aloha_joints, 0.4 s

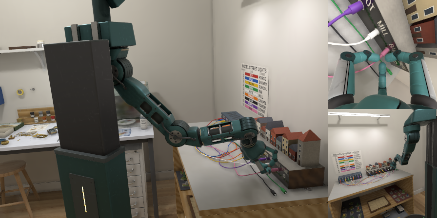R joints 76 37 67 37 -98 37, 310 -549 52, 33 -54 -78, -53 -79 32, 15, tips 0 -16 137, 13 8 136, -14 8 137. Torso joints 666. Base. Camera -766 -664 572, 85 47 -24, 47 -88 -7
[1.334, 0.639, 1.166, 0.650, -1.711, 0.644, 0.10, 0.000, -0.016, 0.137, 0.013, 0.008, 0.136, -0.014, 0.008, 0.137, 0.666, 0.000, 0.000, 0.000]

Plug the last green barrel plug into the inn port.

[1.309, 0.581, 1.381, 0.545, -1.656, 0.997, 0.39, 0.000, -0.037, 0.144, 0.035, 0.020, 0.146, -0.035, 0.020, 0.147, 0.666, 0.000, 0.000, 0.000]
